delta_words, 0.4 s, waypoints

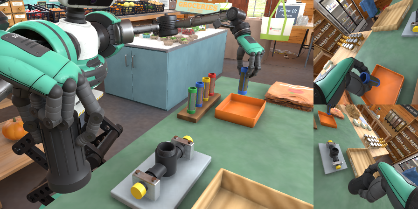R -124 168 272, 0 100 1, 100 0 5, 40, tips 15 19 124, 24 74 125, 6 73 125, -10 43 56, -22 42 51. L 330 266 859, 0 100 -1, -43 1 90, 24, tips 14 -24 124, 23 -63 126, 5 -64 125, -10 -43 56, -22 -42 51. Base. Camera 441, 0 42 91, 100 0 0

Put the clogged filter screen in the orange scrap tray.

R right 0 close 14t503537488i498479495m499482494r500499500l500500500 L right 15 down 32 away 18 cw 2 close 14t505463486i498520492m500516493r500500500l501501500 B500500500
